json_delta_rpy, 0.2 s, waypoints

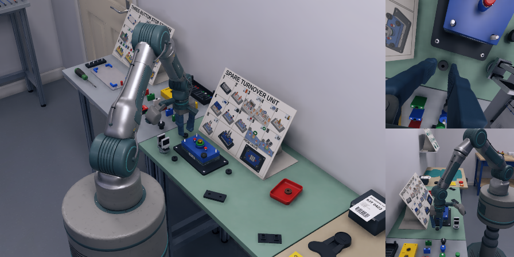R 548 209 894, -1 0 -100, -98 22 1, 29. Base. Camera -745 -1081 2218, 59 56 -58, 68 -74 -2

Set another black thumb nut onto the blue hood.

{"arm": {"position": {"x": 1.8, "y": -0.6, "z": -12.9}}, "base": {"forward": -0.1, "left": -0.1, "turn_left": 0.0}}
